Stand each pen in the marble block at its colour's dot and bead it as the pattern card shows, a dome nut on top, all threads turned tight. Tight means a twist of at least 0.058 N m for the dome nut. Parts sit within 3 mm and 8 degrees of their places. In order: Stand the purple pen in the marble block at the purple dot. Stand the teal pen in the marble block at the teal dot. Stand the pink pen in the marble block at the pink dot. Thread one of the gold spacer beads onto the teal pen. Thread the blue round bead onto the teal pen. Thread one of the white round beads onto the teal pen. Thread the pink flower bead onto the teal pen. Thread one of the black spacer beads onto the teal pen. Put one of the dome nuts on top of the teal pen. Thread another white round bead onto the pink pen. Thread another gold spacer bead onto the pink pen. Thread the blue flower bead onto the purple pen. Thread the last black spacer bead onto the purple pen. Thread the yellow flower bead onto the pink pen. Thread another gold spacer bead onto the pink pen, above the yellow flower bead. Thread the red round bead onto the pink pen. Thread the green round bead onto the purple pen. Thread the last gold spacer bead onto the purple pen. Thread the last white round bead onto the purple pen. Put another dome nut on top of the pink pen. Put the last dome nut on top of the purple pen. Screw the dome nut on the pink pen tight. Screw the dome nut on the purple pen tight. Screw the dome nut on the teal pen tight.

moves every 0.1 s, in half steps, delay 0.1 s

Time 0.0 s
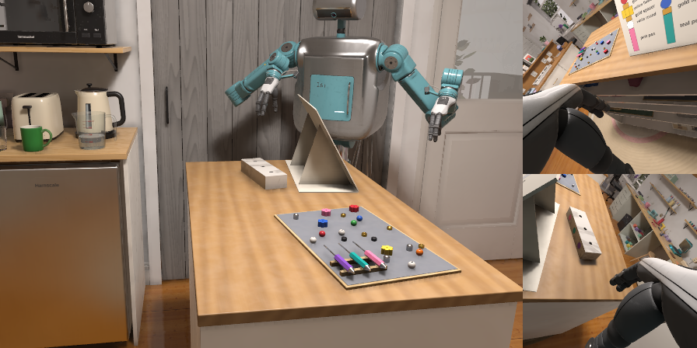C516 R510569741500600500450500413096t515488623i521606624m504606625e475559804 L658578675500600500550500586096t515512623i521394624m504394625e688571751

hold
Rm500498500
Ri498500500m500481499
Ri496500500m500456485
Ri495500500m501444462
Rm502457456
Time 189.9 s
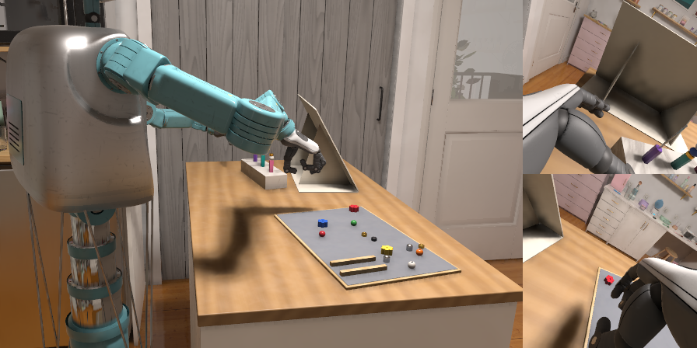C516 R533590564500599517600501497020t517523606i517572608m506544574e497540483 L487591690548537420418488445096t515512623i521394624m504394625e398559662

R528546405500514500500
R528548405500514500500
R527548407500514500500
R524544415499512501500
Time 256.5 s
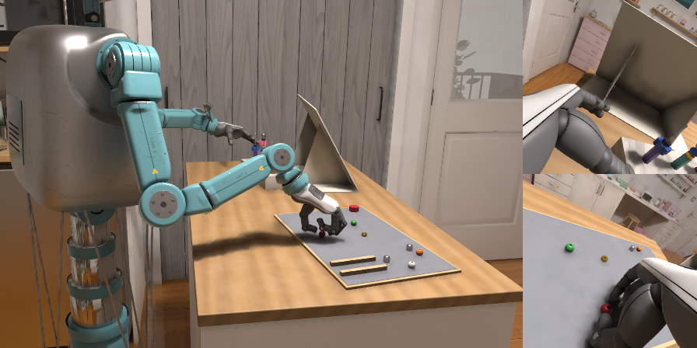C516 R540613522506598516594500466013t517527606i517567608m507544574e450585492 L487591690548537420418488445096t515512623i521394624m504394625e398559662

hold
R500500500
hold
Rt500503500i500497500
Rt501505500i501495500
Ri501495500
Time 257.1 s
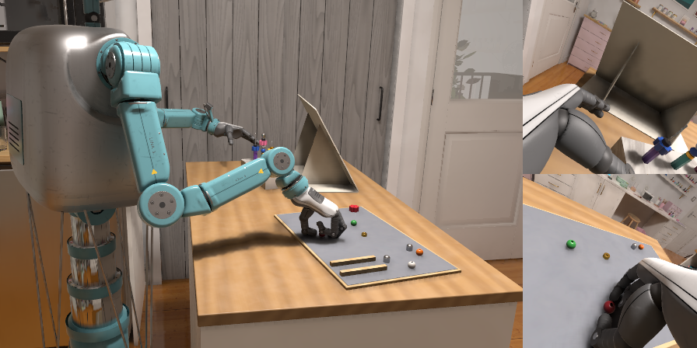C516 R540614522506598516594500466012t517528606i517566608m507544574e450585492 L487591690548537420418488445096t515512623i521394624m504394625e398559662

Rt500503500i501495500
Rt500502500i501495500
Ri500495500
Rt500498499i500499499
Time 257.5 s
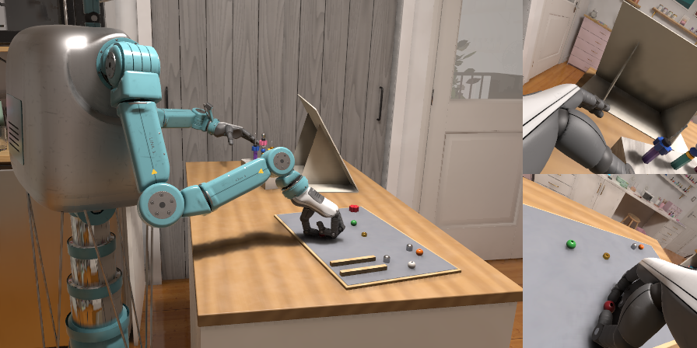C516 R540614522506598516594500466005t518532607i519560608m507544574e450585492 L487591690548537420418488445096t515512623i521394624m504394625e398559662

Rt500500499i500498498m500500498
Rt500502499m500500497
Rt500504499i500497499m500500497
Rm500500497
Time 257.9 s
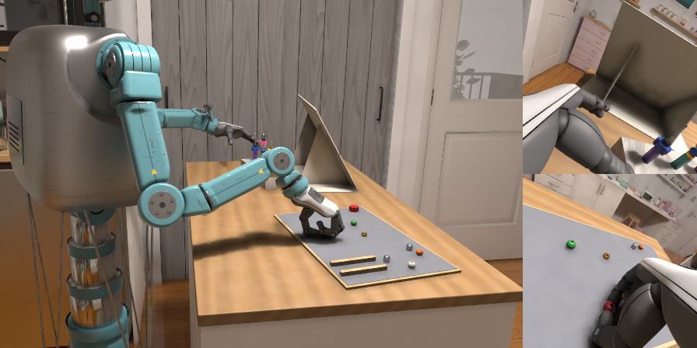C516 R540614522506598516594500466005t518532606i518559607m507544572e450585492 L487591690548537420418488445096t515512623i521394624m504394625e398559662

Ri500496499m500500497
Rt500503499m500500497
R500498500i501495498m500500497
R500492500m500500497
